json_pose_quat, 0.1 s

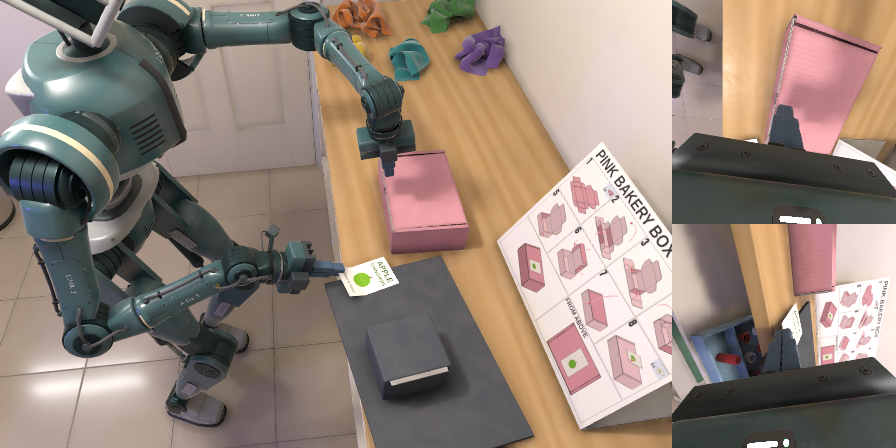R 477 -93 26, 83 39 -39, 34 19 92, 0. L 556 103 140, 9 17 -98, 96 25 13, 0. Base. Camera 621 -749 917, -14 65 -74, 98 18 -3
{"right": {"position": [0.477, -0.093, 0.026], "rotation": [0.300, 0.438, 0.711, 0.462], "gripper": 0.000}, "left": {"position": [0.556, 0.103, 0.140], "rotation": [0.017, -0.605, -0.791, -0.094], "gripper": 0.000}, "base": [0.000, 0.000, 0.000]}

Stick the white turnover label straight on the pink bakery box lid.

{"right": {"position": [0.479, -0.091, 0.038], "rotation": [0.293, 0.437, 0.728, 0.439], "gripper": 0.001}, "left": {"position": [0.555, 0.103, 0.141], "gripper": 0.001}}
